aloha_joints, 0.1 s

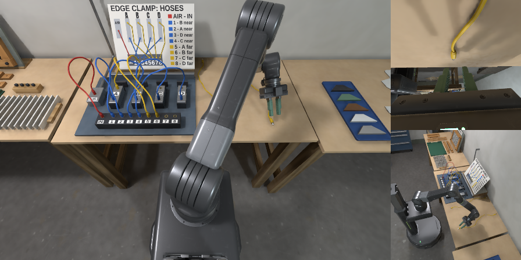R joints 26 66 65 -26 87 -28, 445 -367 876, -69 -15 -71, 22 -98 0, 26. Torso joints 483. Base. Head 0 55. Camera -95 -2 1514, 57 0 -82, 0 -100 0
[0.460, 1.144, 1.141, -0.462, 1.524, -0.494, 0.24, 0.483, 0.000, 0.000, 0.000, -0.001, 0.960]

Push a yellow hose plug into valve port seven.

[0.460, 1.149, 1.142, -0.463, 1.515, -0.493, 0.24, 0.483, 0.000, 0.000, 0.000, -0.001, 0.960]
